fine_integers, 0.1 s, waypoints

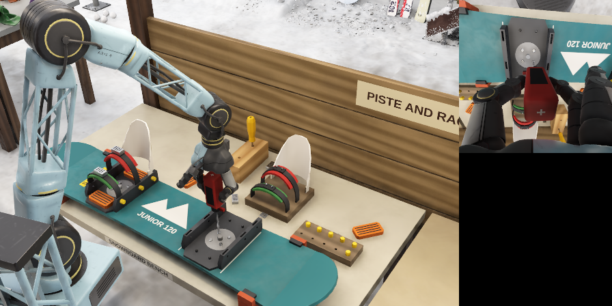R 468 -263 220, 0 5 -100, 28 96 5, 34, tips 0 -28 174, 30 106 172, 0 30 178, -30 95 176. Base. Camera -652 -810 1239, 75 33 -58, 36 -93 -6
46780,-26322,21995,-4468,-31021,-778,3415,0,-2778,17404,3034,10614,17153,0,2967,17795,-3034,9502,17637,0,0,0

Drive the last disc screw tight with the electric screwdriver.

46645,-26230,21790,-4475,-30966,-810,2021,0,642,15894,3034,10817,17052,0,-2570,14553,-3034,9466,17653,1,0,3
